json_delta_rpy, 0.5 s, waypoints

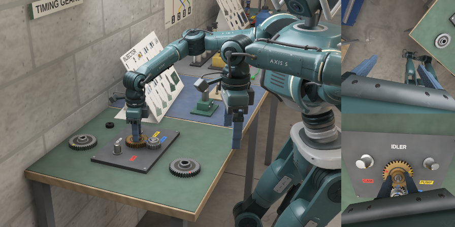R 568 -100 49, -1 -1 -100, -17 -99 1, 33. L 317 344 287, 0 0 -100, 0 -100 0, 110. Base. Camera 509 1302 789, -4 -91 -42, -100 4 0

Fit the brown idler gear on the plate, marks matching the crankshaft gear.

{"right": {"position": {"x": -0.2, "y": -0.1, "z": 19.0}, "rotation": {"roll": 0.1, "pitch": 0.0, "yaw": 0.0}, "grip": 0.52}, "left": {"position": {"x": -0.3, "y": -0.7, "z": 0.3}, "rotation": {"roll": 0.1, "pitch": 0.0, "yaw": 0.0}}, "base": {"forward": -0.2, "left": 0.0, "turn_left": 0.0}}
